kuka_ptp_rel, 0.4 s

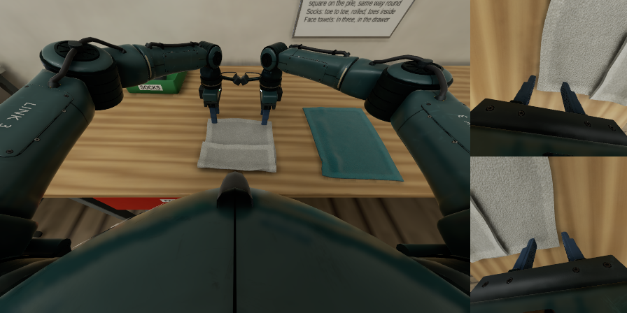R joints 86 16 -96 58 92 -85 -45, 577 -112 861, -5 0 -100, 100 -6 -5, 51. L joints 92 6 -110 47 107 -80 -55, 588 76 860, -6 1 -100, -100 7 6, 51. Torso joints 354. Base. Head 0 55. Camera 102 0 1271, 57 0 -82, 0 -100 0

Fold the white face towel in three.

R: PTP_REL {A1 -2.44, A2 -1.27, A3 -0.22, A4 -3.00, A5 -1.14, A6 1.88, A7 -1.56}
L: PTP_REL {A1 -3.12, A2 -1.84, A3 0.13, A4 -4.31, A5 -1.09, A6 1.18, A7 -1.97}
